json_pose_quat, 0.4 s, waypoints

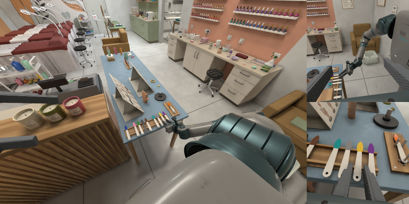R 445 -427 32, 77 -16 -62, -21 -98 0, 25. L 399 76 576, -31 -88 -35, -95 29 10, 128. Base. Camera 118 -50 781, 55 -42 -72, -60 -80 0
{"right": {"position": [0.445, -0.427, 0.032], "rotation": [0.044, 0.895, -0.094, 0.434], "gripper": 0.025}, "left": {"position": [0.399, 0.076, 0.576], "rotation": [0.481, 0.511, -0.644, 0.306], "gripper": 0.128}, "base": [0.000, 0.000, 0.000]}

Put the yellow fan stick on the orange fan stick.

{"right": {"position": [0.445, -0.427, 0.031], "gripper": 0.012}, "left": {"rotation": [0.481, 0.510, -0.644, 0.306]}}
